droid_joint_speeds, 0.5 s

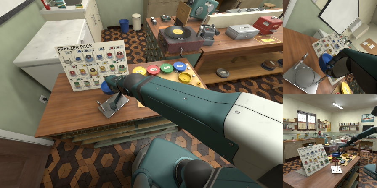R joints -73 -7 122 14 0, 194 475 1011, 8 22 -97, 29 93 24, 0, tips 15 42 124, 21 56 125, 4 55 126. Torso joints 481. Base. Head 30 56. Camera 2 209 1421, 49 28 -83, 49 -87 0

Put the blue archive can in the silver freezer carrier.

[-0.04, 0.02, -0.01, -0.02, -0.01, 1.00, 0.000, 0.000, 0.000, 0.000, 0.000, 0.000, -0.001, -0.003, -0.004, 0.000, 0.000, 0.000, 0.000, 0.00, 0.00]
